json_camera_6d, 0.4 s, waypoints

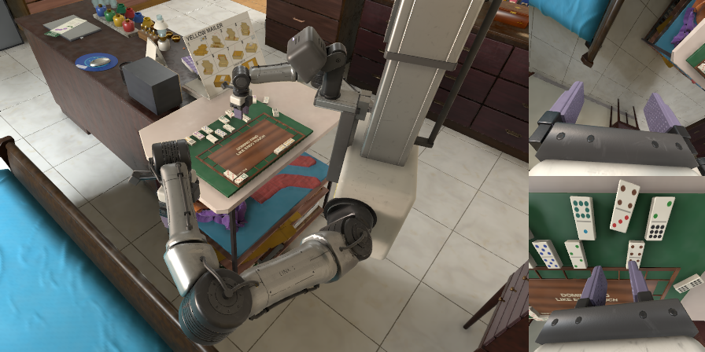R -99 -274 1575, -3 70 71, 51 -60 62, 36. L -202 81 897, -3 70 72, 31 -67 67, 94. Base. Camera 1010, 3 -69 -72
{"right": {"position": [-0.099, -0.274, 1.575], "rotation": [-0.861, -0.382, 0.336, 0.508, -0.601, 0.617], "gripper": 0.036}, "left": {"position": [-0.202, 0.081, 0.897], "rotation": [-0.949, -0.248, 0.196, 0.315, -0.675, 0.668], "gripper": 0.094}, "base": [0.000, 0.000, 0.000]}

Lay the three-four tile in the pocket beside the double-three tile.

{"right": {"position": [-0.152, -0.306, 1.622], "rotation": [-0.561, -0.608, 0.562, 0.827, -0.385, 0.410], "gripper": 0.036}, "left": {"position": [-0.203, 0.081, 0.896], "rotation": [-0.949, -0.249, 0.196, 0.315, -0.675, 0.667], "gripper": 0.094}, "base": [0.000, 0.000, 0.000]}
